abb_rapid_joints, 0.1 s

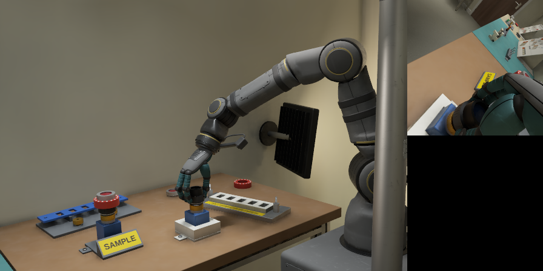R joints -45 9 -20 111 47 53 -90, 369 266 94, 0 -1 -100, 1 100 -1, 33, tips 12 16 104, 18 62 105, 3 61 105. Torso joints 472. Base. Camera -455 858 428, 78 -59 -18, -61 -79 -4
MoveAbsJ [-45.1,9.2,-19.8,110.9,46.6,52.6,-90.4], vmax, fine, tool0;
g_MoveTo 32.9;
Set_thumb [12.2,15.8,104.3];
Set_index [18.5,61.5,105.4];
Set_middle [3.1,61.0,105.1];
Set_torso [472.4];
Set_base [0.0,0.0,0.0];

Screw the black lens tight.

MoveAbsJ [-49.8,0.4,-18.9,120.9,37.9,31.8,-60.1], vmax, fine, tool0;
g_MoveTo 18.1;
Set_thumb [14.3,36.5,99.3];
Set_index [17.4,47.6,102.3];
Set_middle [3.6,54.6,102.9];
Set_base [0.1,-0.1,0.0];
